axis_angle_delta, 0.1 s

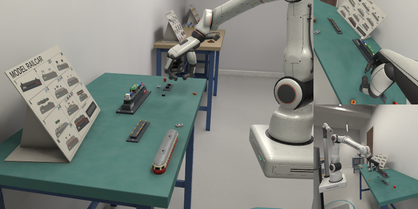R 474 -262 79, 2 -1 -100, 96 29 1, 8, tips 24 46 155, 25 89 157, 9 62 105, -14 57 93, -30 55 84. Base. Camera 486 1193 485, 6 -94 -34, -100 -6 0

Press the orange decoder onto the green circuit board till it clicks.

position: -4.0 -3.2 -1.0; rotation: 0.10 0.26 0.96 5.7; gripper: 0.8; thumb: 0.0 0.0 0.0; index: 0.0 0.0 0.0; middle: 0.0 0.0 0.0; ring: 0.0 0.0 0.0; little: 0.1 0.0 0.0
base: 0.0 0.0 0.0
